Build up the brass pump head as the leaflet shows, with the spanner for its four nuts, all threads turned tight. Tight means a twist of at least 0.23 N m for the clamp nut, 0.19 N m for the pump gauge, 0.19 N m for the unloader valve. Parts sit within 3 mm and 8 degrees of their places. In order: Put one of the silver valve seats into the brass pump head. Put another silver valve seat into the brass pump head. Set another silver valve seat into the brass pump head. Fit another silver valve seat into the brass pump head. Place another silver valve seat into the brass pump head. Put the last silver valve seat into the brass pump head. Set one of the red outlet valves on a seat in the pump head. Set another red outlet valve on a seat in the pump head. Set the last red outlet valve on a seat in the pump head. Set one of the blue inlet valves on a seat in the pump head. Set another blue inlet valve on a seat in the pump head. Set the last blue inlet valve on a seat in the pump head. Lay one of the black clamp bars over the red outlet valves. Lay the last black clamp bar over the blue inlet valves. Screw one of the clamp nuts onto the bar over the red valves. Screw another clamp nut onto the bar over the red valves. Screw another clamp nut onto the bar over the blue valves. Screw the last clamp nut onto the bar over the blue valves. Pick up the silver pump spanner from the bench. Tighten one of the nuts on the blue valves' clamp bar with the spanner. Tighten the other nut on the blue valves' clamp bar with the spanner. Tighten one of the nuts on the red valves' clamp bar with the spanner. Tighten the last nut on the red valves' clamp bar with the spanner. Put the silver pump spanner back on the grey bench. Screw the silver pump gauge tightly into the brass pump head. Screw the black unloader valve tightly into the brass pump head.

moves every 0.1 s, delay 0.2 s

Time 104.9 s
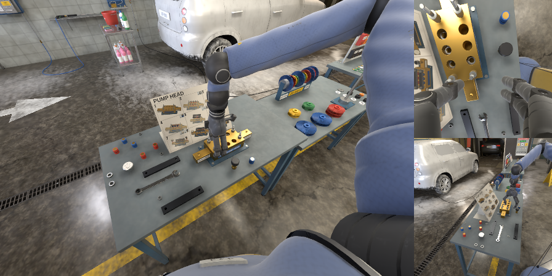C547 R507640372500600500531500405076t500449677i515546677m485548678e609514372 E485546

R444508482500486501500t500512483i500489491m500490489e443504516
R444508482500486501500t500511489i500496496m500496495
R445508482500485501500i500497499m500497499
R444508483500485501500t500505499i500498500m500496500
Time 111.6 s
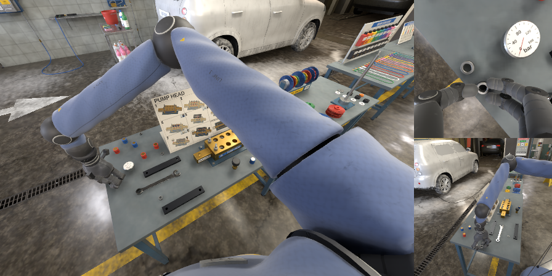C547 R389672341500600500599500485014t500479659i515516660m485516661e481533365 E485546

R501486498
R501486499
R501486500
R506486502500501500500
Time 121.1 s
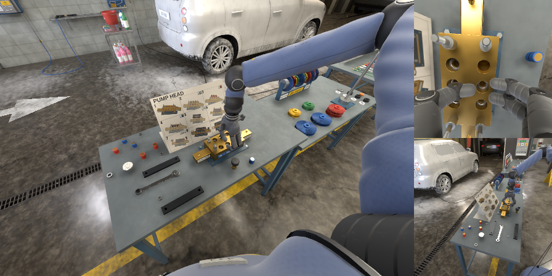C547 R528657390500600500552500415025t500476659i515523661m485523661e622523368 E485546

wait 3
R499491499
R498482499
R495471498e500483495
R490465496t500497500i500503499m500503499e496480496
R478466493t500494500i500506499m500505499
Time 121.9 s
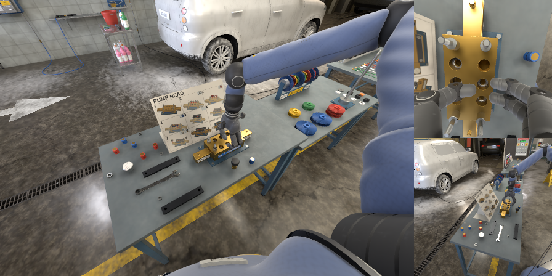C547 R527653390500600500552501415025t500476659i515523661m485523661e622521367 E485546

R467472491
R455482488499500499500
R447490486m500502500e453491519
R443498484e448496520
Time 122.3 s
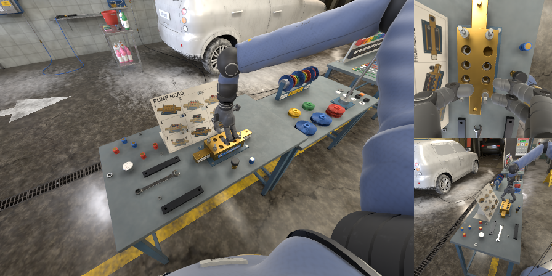C547 R517640388500600501552501415034t500471659i515528660m485527660e617513368 E485546

R443503484e448500519
R444507484e448506518
R443507484e447507516
R443508484e446508514
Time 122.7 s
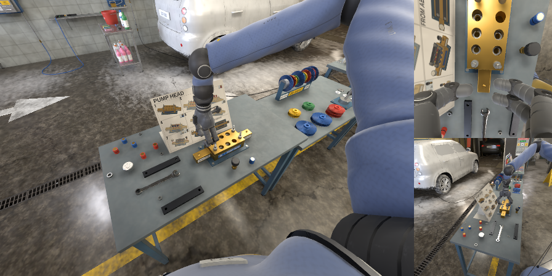C547 R495640381501600500552499415037t500470659i515529660m485529660e595510376 E485546

R442508484e445509512
R443508484e445510509
R443508484e446511507
R443508484e445511504
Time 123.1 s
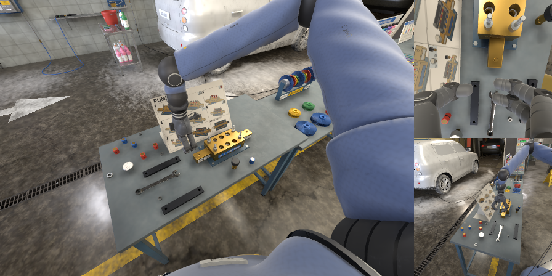C547 R471644375501600500552499415037t500470659i515529660m485529660e571512382 E485546

R443508484e446511502
R444509484e447513500
R443507485e448513498
R443508484e446513495
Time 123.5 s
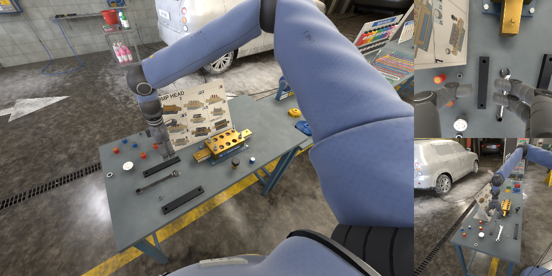C547 R448648369501600499552499414037t500470659i515529660m485529660e547516383 E485546

R443509483e445513492
R443508484
R443507484
R443508484
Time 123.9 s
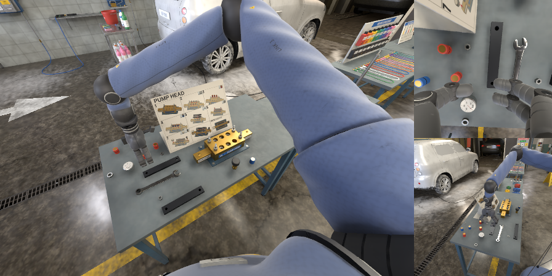C547 R424652363501600499552499415037t500470659i515529660m485529660e523520381 E485546

R443508485
R444508485e448513480
R445508485e450512478
R451507486e457511479
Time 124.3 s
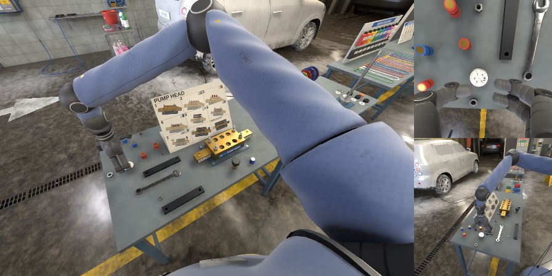C547 R401656357501600499552499415037t500470659i515529660m485529660e501526375 E485546

R460506488
R472503492
R482502495501500501500
R492500497
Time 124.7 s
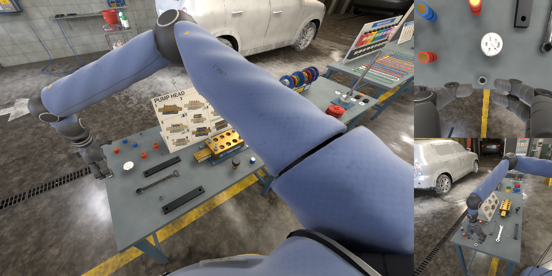C547 R382659352501600499552499415037t500470659i515529660m485529660e483530366 E485546

R498500498
hold
hold
hold
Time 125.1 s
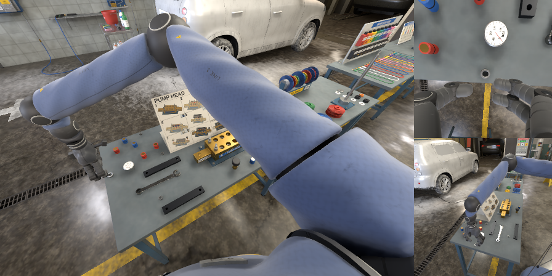C547 R379659351501600500552500414037t500470659i515529660m485529660e478532363 E485546

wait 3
R501499500
hold
R501499499
hold
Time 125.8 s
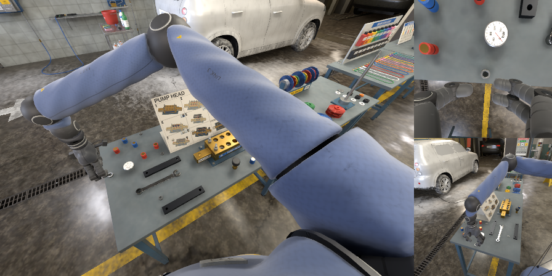C547 R379660351500600500552500414037t500470659i515529660m485529660e479532363 E485546

R501500499
R504506501
R507513503
R509518503
R508520503
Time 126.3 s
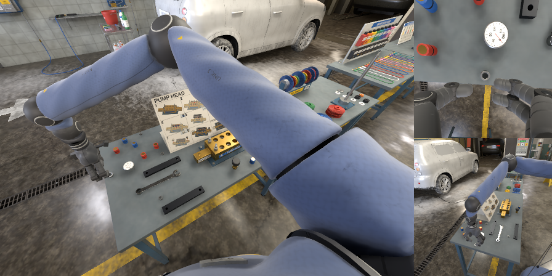C547 R380662352500600500552500414037t500470659i515529660m485529660e479532364 E485546

R505521501
R502519500
R500513499
R500509498
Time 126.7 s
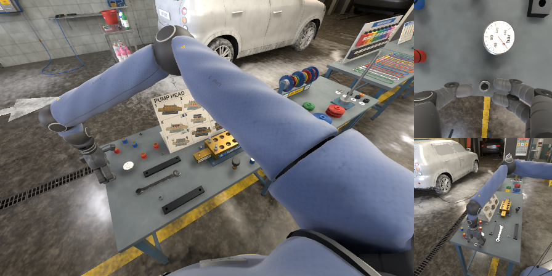C547 R382670353500600500552500414037t500470659i515529660m485529660e480538366 E485546

hold
hold
Ri500500501m500500501
hold
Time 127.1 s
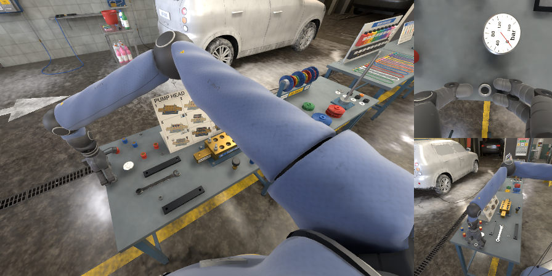C547 R382674353500600500552500414036t500470658i515529659m485528659e480541366 E485546

hold
R500497499
R499494499t500505501i500496501m500496501
R499494499t500505500i500495500m500495500
Rt500505500i500495500m500495500
Rt500503500i500495500m500495500
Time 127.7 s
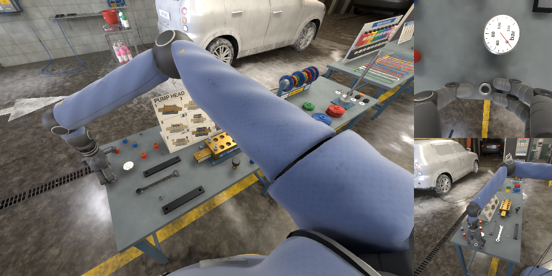C547 R382672353500600500552500414033t500472659i515527660m485527660e480540366 E485546

Rt500502500i500495500m500495500
Rt500502500i500495500m500495500
Rt500503500i500495500m500495500
Rt500504500i500495500m500495500
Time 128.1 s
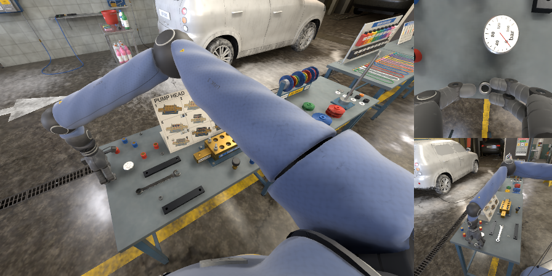C547 R382672353500600500552500414023t500476659i515521660m485521660e480540366 E485546

Rt500504500i500495500m500495500
Rt500504500i500495500m500495500
Rt500500499i500499500m500499500
Rt500503497i500497498m500497498
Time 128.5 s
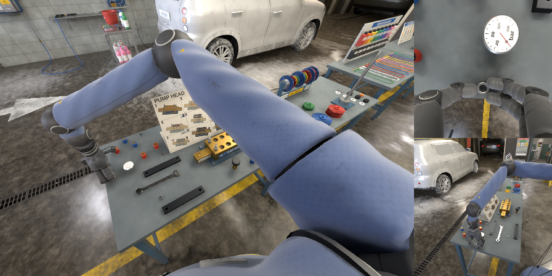C547 R382672353500600500552500414014t500479660i515516661m485516661e480540366 E485546

Rt500507495i500494496m500494496
Rt500510495i500492495m500492495
hold
Rt500511495i500491496m500491496
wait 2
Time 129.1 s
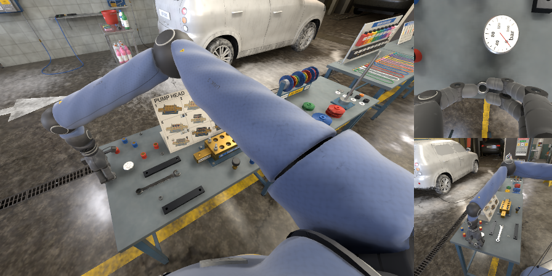C547 R382672353500600500552500414014t500479659i515515660m485515660e480540365 E485546

R500494499
R500489499
R500486500
R501485500
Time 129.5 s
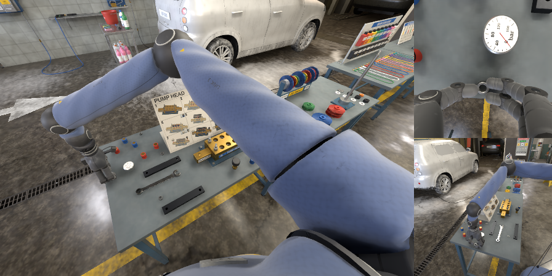C547 R382671353500600500552500414013t500480659i515515661m485515661e480540365 E485546

R501484500
R503484500e503488500
R510484502
R520483505
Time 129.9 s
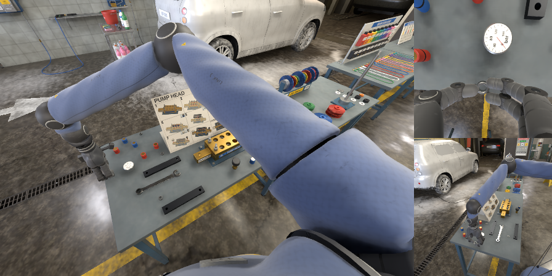C547 R382666353500600500552500415013t500480659i515515661m485515661e481536366 E485546

R534482509
R545483511
R553484513
R555485514
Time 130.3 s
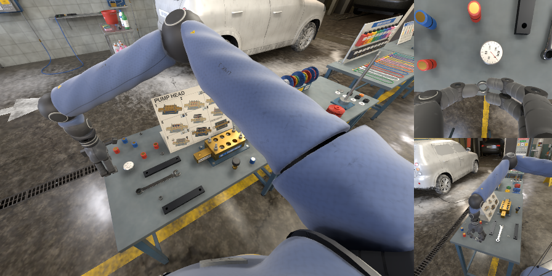C547 R390659355500600501552500414013t500480659i515515661m485515661e489530369 E485546

R556486514e553486518
R556488514e553485515
R556488514
R556489515
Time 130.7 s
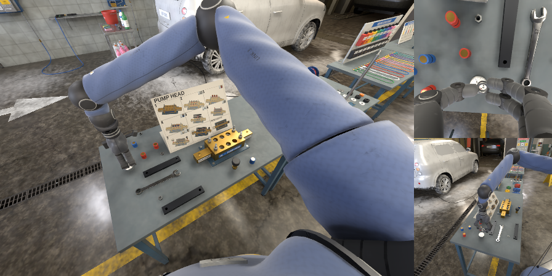C547 R412653361499600501552501414013t500480659i515515661m485515661e510524378 E485546

R556489515
R556490514e554490506
R556490514e556490504
R555490514e556492502
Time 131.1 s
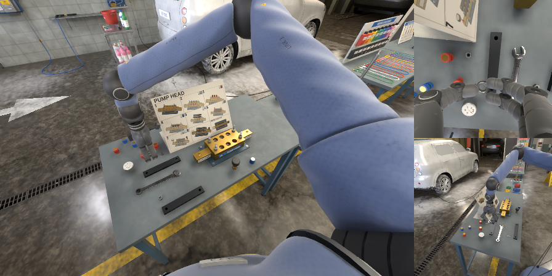C547 R435649368499600501552501415013t500480659i515515661m485515661e533519383 E485546

R555490514e556494500
R555491514e556493497
R556491514e556492494
R556492514e557495492
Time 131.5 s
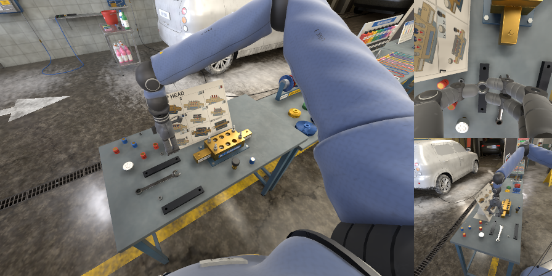C547 R459645374499600500552501415013t500480659i515515661m485515661e557514383 E485546

R556492514e557497490
R556494514e556498488
R556493515e556499486
R556495515e556501484
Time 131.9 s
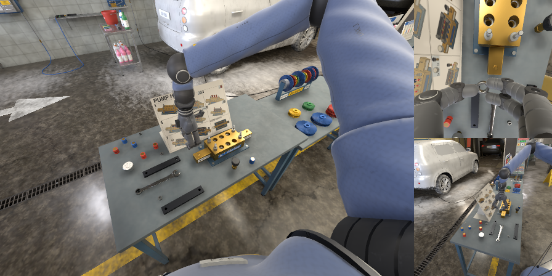C547 R482642380499600500552500415013t500480659i515515661m485515661e581511380 E485546

R556497514e552504483
R554499514t500510495i500490494m500491494e552504481
R552501513e547507481
R548504512e542509482
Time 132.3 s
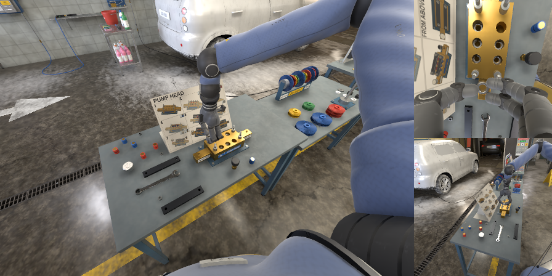C547 R506641387500600500552500415013t500480659i515515661m485515661e604511373 E485546

R545507512e537511484
R541512511e532513486
R533519508e525515490
R523523505e515516495
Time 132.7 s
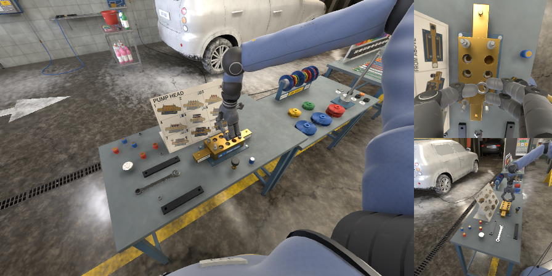C547 R526643393499600500552500415013t500479660i515515660m485515660e622514365 E485546

R511521502
R503516500
R499508499
hold
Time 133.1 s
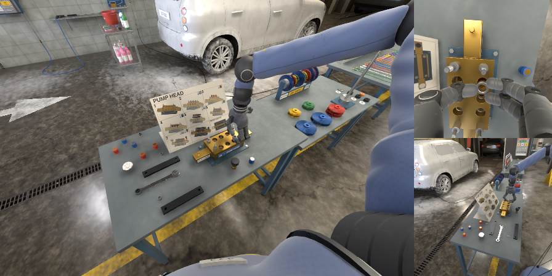C547 R537652396500600500552500414013t500479660i515515660m485515660e629520363 E485546

hold
R500498498
hold
hold
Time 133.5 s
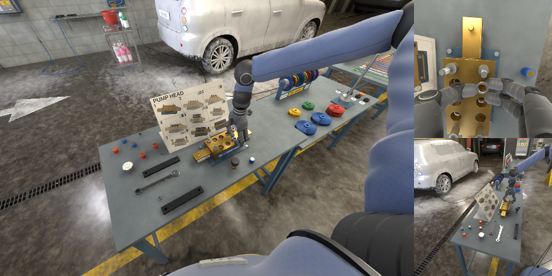C547 R537654396500600500552500415013t500479660i515515660m485515660e629521363 E485546

hold
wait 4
R498498499
hold
hold
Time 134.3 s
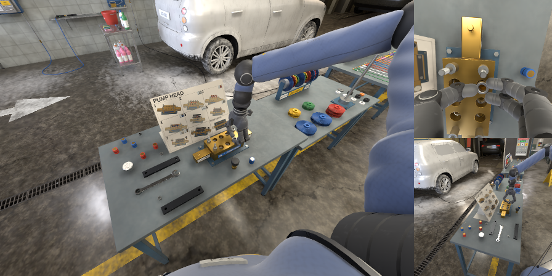C547 R537654396500600500552500414013t500479660i515515660m485515660e629521363 E485546

hold
R498501499
R497503499
Ri500492496m500492496
R499501498
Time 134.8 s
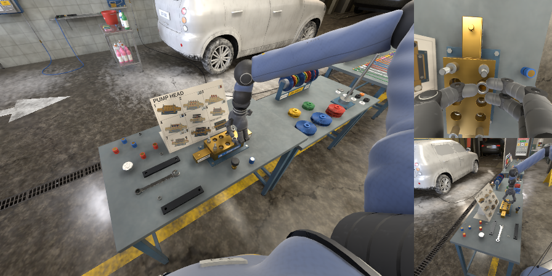C547 R537654396500600500552500414013t500479660i515515660m485515660e628521364 E485546

R499501498
Re505510500
R499500499
hold
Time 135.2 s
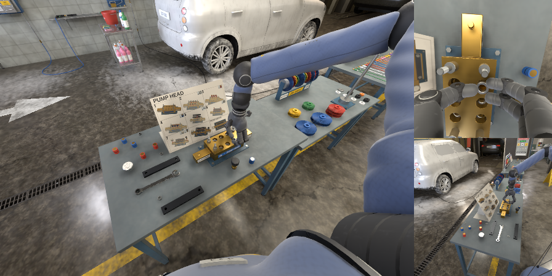C547 R536656395500600500552500414013t500479659i515515660m485515660e628522364 E485546

hold
hold
hold
R499497499
R499495499
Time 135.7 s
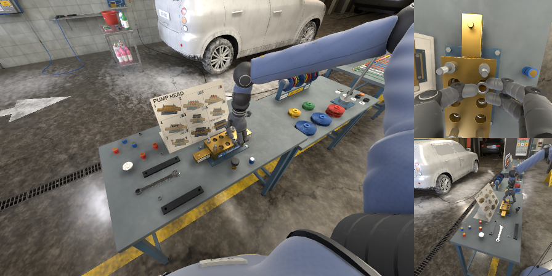C547 R536656396500600500552500415013t500479659i515515661m485515660e628524364 E485546

hold
hold
hold
hold
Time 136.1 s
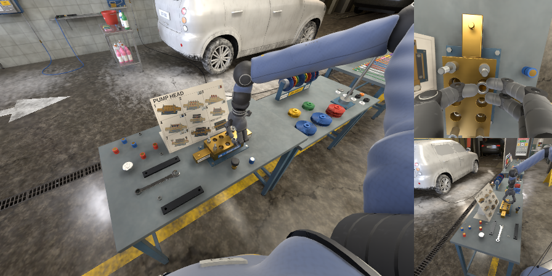C547 R536655395500600500552500415013t500479659i515515660m485515660e629524364 E485546

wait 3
R500499499
R501499499
R501500499
R500500499
R499501499
R499501499
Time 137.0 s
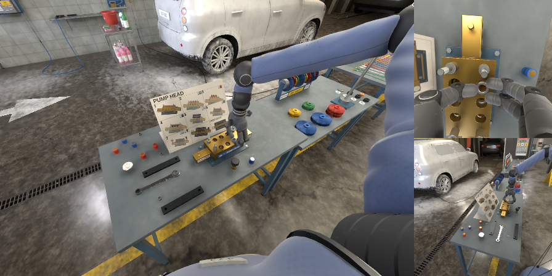C547 R537656396500600500552500415013t500479659i515515660m485515660e629524364 E485546

hold
hold
hold
hold
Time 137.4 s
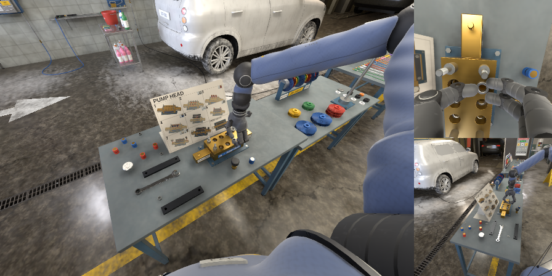C547 R537656396500600500552500415013t500479659i515515660m485515660e629524364 E485546

hold
R499500499
R499501499
hold
Rt500508495i500493496m500494497
Rt500503499i500498499m500498499
Rt500499500i500501500m500501500
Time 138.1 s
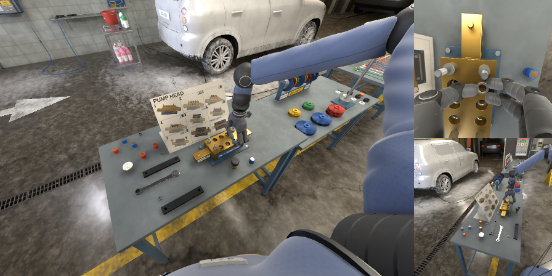C547 R537657396500600500552500414013t500479659i515515660m485515660e629525364 E485546

Rt500498500i500502500m500502500
Rt500496500i500504500m500504500
Rt500495500i500507500m500507500
Rt500498500
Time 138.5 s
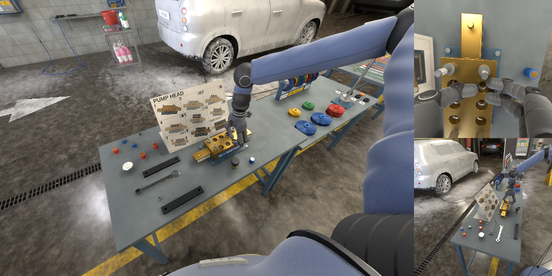C547 R537657396500600500552500414015t500478659i515516661m485516660e629525364 E485546

Rt500500499
hold
hold
hold
hold
